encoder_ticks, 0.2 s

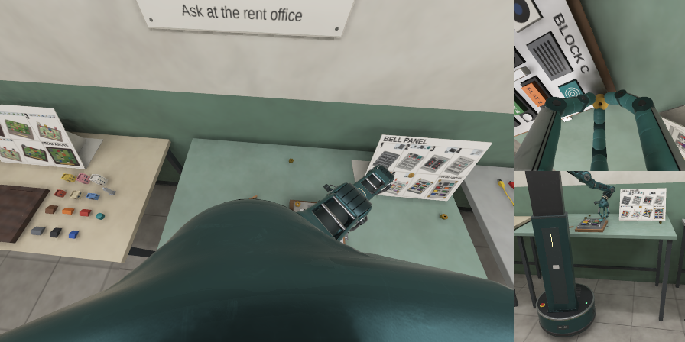R joints 62 47 24 2 -111 4, 291 -389 911, 0 -1 -100, 41 -91 1, 17, tips 0 -16 152, 15 9 151, -14 8 151. Torso joints 831. Base. Head -7 62. Camera 94 -8 1707, 47 -5 -88, -12 -99 0
2752,2585,2323,2076,787,2097,17,0,-16,152,15,9,151,-14,8,151,831,0,0,2048,1972,2754

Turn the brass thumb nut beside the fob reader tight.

2797,2539,2422,2275,787,2406,24,0,14,132,-20,-11,122,22,-12,120,831,0,0,2048,1972,2754
